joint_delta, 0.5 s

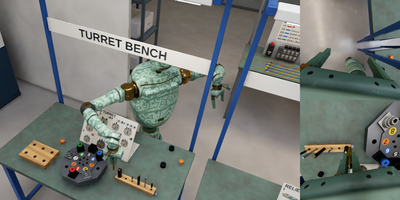R joints 98 84 -96 99 123 -105 91, 393 -505 208, 0 0 -100, -68 -74 0, 11. L joints 73 86 -45 139 133 -125 111, 338 368 330, 31 11 -94, 30 -95 -1, 110. Torso joints 401. Base. Camera 1318 -885 1511, -65 43 -63, 50 86 7

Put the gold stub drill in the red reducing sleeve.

R505584548375543416335489 L500500500500500500500500 B500500500
